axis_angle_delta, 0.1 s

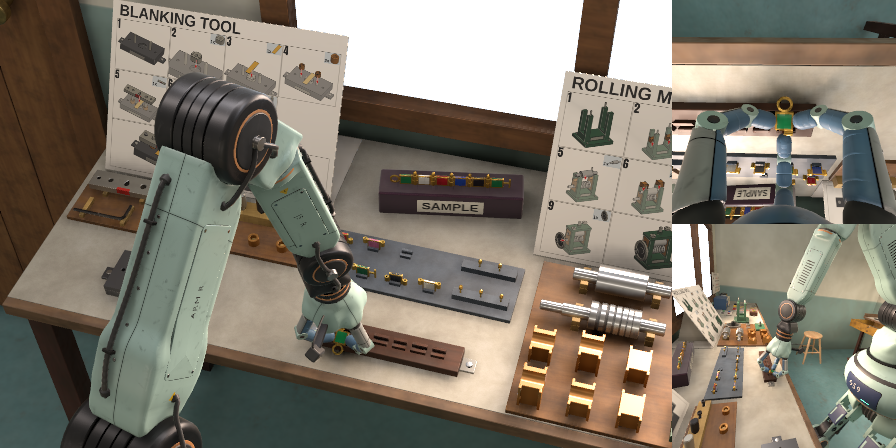R 375 -155 819, 19 -4 -98, 60 79 8, 22, tips 0 -19 133, 17 10 133, -16 10 133. Camera -641 -396 2171, 67 16 -73, 18 -98 -5

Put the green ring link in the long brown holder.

position: 0.0 0.0 0.0; gripper: 2.1; thumb: 0.0 0.0 -0.1; index: -0.2 -0.2 -0.2; middle: 0.1 -0.1 -0.1
